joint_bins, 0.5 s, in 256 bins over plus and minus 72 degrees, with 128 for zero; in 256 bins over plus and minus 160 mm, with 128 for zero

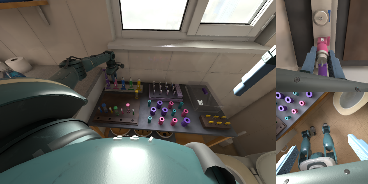R joints 133 39 -95 113 -51 98 -105, 328 -129 468, 0 0 -100, 0 -100 0, 110. L joints 67 52 -74 41 82 -78 -89, 523 545 102, 0 1 -100, -97 -23 0, 25. Torso joints 445. Base. Head 32 47. Camera 97 42 605, 58 36 -73, 53 -85 0

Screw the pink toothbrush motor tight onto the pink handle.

128 128 128 128 128 128 128 255 129 128 124 128 131 129 76 49 128 128 128 128 128 128
